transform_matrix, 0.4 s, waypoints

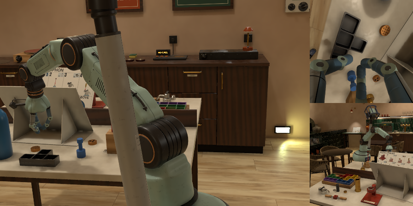R 633 -214 1000, 17 -19 -97, 22 -95 23, 12, tips 0 -27 146, 7 3 146, -7 3 146. Base. Camera -479 829 1493, 47 -84 -27, -88 -48 -4
matrix: 0.962 0.218 0.165 0.633 0.249 -0.949 -0.195 -0.214 0.114 0.228 -0.967 1.000; gripper: 0.012; thumb: 0.000 -0.027 0.146; index: 0.007 0.003 0.146; middle: -0.007 0.003 0.146
base: 0.000 0.000 0.000

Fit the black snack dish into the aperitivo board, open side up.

matrix: 0.946 0.312 0.086 0.643 0.323 -0.928 -0.188 -0.215 0.021 0.206 -0.978 0.885; gripper: 0.010; index: 0.005 0.003 0.145; middle: -0.005 0.003 0.145
